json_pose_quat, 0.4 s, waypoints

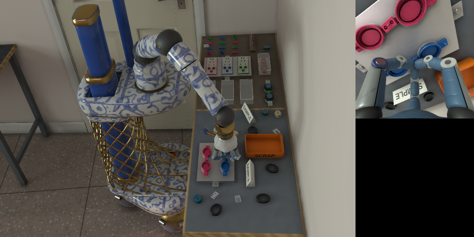R 400 -371 790, -1 12 -99, 85 52 5, 1, tips 0 -8 131, 7 4 132, -7 4 131. Base. Camera 453 -1505 2035, -14 73 -67, 99 10 -11
{"arm": {"position": [0.400, -0.371, 0.790], "rotation": [0.036, -0.486, -0.872, -0.051], "gripper": 0.001, "thumb": [0.000, -0.008, 0.131], "index": [0.007, 0.004, 0.132], "middle": [-0.007, 0.004, 0.131]}, "base": [0.000, 0.000, 0.000]}

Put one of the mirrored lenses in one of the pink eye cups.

{"arm": {"position": [0.401, -0.350, 0.816], "rotation": [0.025, -0.557, -0.829, -0.042], "gripper": 0.039, "thumb": [0.000, -0.028, 0.134], "index": [0.024, 0.014, 0.132], "middle": [-0.024, 0.013, 0.133]}}
